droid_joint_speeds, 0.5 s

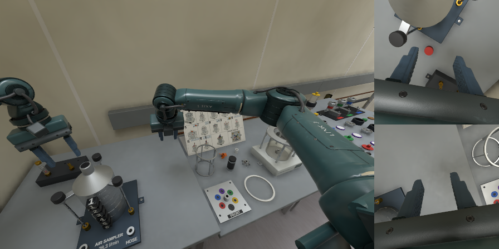R joints 92 29 -90 94 -108 86 75, 545 -106 222, 34 -5 -94, -16 -99 -1, 42. L joints 107 41 -107 82 -69 86 -124, 518 223 252, -7 -10 -99, -30 95 -8, 55. Torso joints 487. Base. Camera 113 -30 573, 78 -28 -56, -34 -94 0

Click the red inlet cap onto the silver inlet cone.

[0.00, 0.00, 0.00, 0.00, 0.00, 0.00, 0.00, 0.62, -0.34, -0.14, -0.04, -0.44, 0.08, -0.34, 0.94, 0.50, 0.000, 0.000, 0.000, 0.000]
